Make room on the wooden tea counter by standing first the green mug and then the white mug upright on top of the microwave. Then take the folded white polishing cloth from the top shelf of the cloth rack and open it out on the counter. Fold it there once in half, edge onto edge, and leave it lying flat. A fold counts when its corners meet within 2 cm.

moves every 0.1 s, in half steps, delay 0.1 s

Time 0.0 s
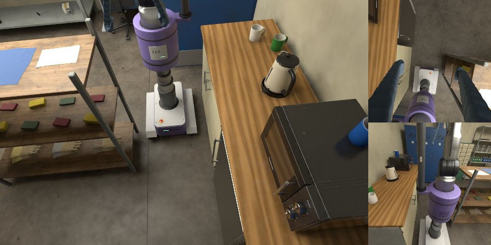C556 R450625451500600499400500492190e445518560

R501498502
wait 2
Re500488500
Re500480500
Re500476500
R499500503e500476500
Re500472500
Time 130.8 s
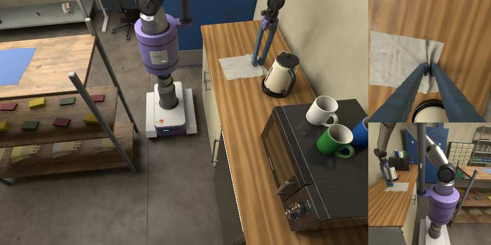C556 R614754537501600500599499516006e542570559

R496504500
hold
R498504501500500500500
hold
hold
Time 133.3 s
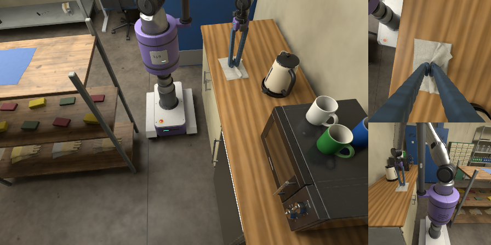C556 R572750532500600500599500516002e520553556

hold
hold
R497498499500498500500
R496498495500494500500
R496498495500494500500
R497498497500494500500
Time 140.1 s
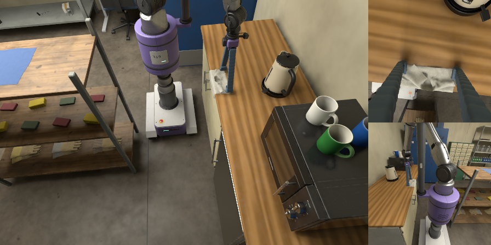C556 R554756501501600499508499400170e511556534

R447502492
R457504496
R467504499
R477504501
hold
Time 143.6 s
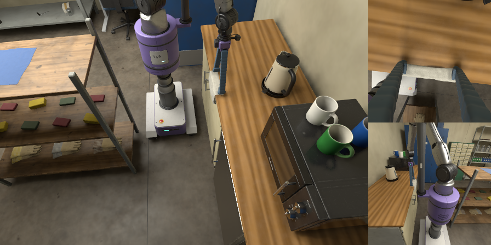C556 R549756499500600499508499400170e511556534

R572504507
R573504509
R572504507
R572504507501500497500
R572504507
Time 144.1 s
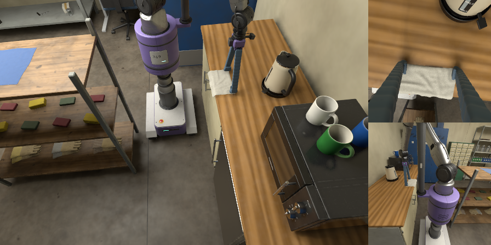C556 R568756501499600499508499400170e521561537

R570504508
R568504507
R554504506
R535504505
R517504504
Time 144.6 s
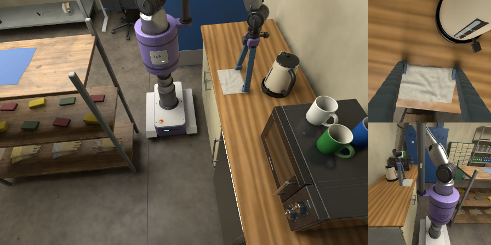C556 R585756502499600499508500400170e528566538

hold
hold
hold
R500492500500500500500
R500482500
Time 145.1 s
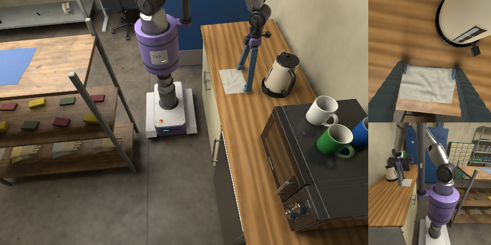C556 R586756502500600500508500400170e528566539

R498464501
R492446501500500500507
R480430500
R471422499500500500509
R465418499
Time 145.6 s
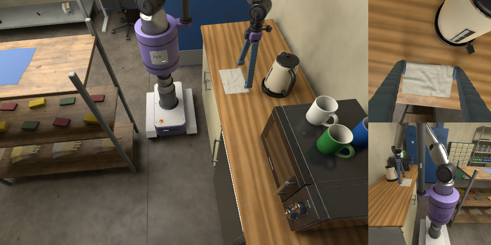C556 R583743502500600499508499400181e519557543

R462420498501500502507
R467428499
R471438499
R480456500
R489472500
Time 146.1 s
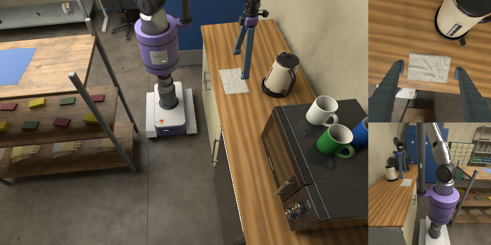C556 R574724501501600499508499400190e506547548

R496488500
R500494500
hold
hold
hold
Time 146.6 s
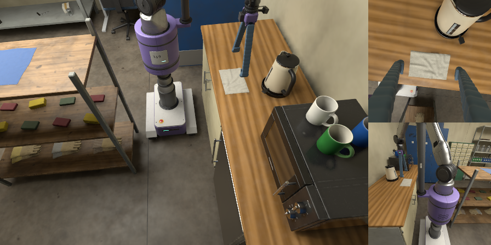C556 R574722501500600499508499400190e505547548

hold
hold
hold
hold
hold
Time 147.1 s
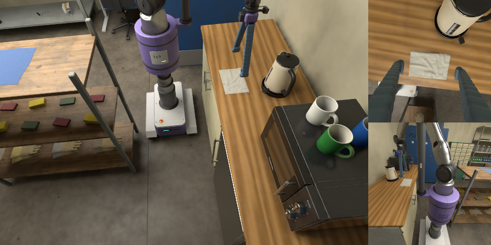C556 R574722501500600499508499400190e505547548

hold
hold
hold
hold
hold
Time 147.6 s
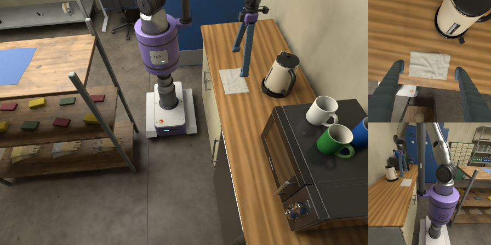C556 R574722501500600499508499400190e505547548

done
